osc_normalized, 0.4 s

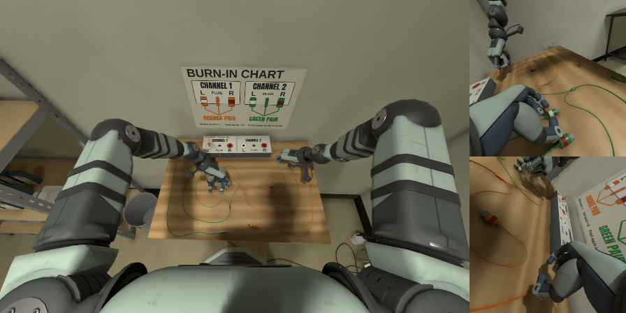R 525 -223 36, 12 -8 -99, 54 84 0, 13, tips 14 21 91, 14 57 92, 5 37 62, -9 34 56. L 414 65 23, -50 -1 -87, -9 100 4, 12, tips 14 -22 90, 14 -57 92, 5 -37 62, -8 -34 55. Base. Head 0 57. Camera 126 -1 724, 54 0 -84, 0 -100 0

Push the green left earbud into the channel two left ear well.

[0.001, 0.005, 0.002, 0.000, 0.000, 0.000, 0.68, 0.000, 0.000, 0.000, 0.000, 0.000, 0.000, 0.000, 0.000, 0.000, 0.000, 0.000, 0.000, 0.002, -0.033, -0.013, 0.000, 0.001, -0.007, 0.69, 0.000, 0.000, 0.000, 0.000, 0.000, 0.000, 0.000, 0.000, 0.000, 0.000, 0.000, 0.000, 0.000, 0.000, 0.000, 0.000, 0.000]
